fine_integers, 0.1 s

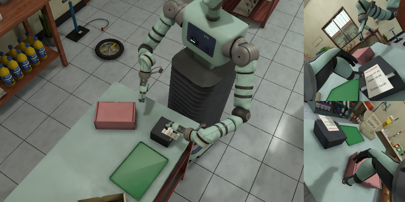R 430 -57 943, -6 -3 -100, 86 50 -7, 60, tips 13 3 104, 18 76 105, 4 75 105. L 471 188 936, 2 -51 -86, -36 80 -48, 28, tips 13 -18 105, 18 -58 105, 3 -58 105. Base. Camera 1059 655 2180, -41 -43 -80, -73 68 2
43001,-5747,94335,-15433,-26942,936,6010,1285,270,10444,1762,7567,10531,374,7512,10500,47094,18801,93597,5495,-29063,8036,2751,1307,-1752,10460,1760,-5774,10533,338,-5753,10531,0,0,0

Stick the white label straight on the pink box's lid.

42990,-5750,94339,-15440,-26947,941,5982,1211,204,10441,1769,7601,10535,379,7534,10502,45967,20663,93464,5054,-29371,8824,2294,1307,-1852,10460,1760,-5674,10533,338,-5653,10531,-4,12,2
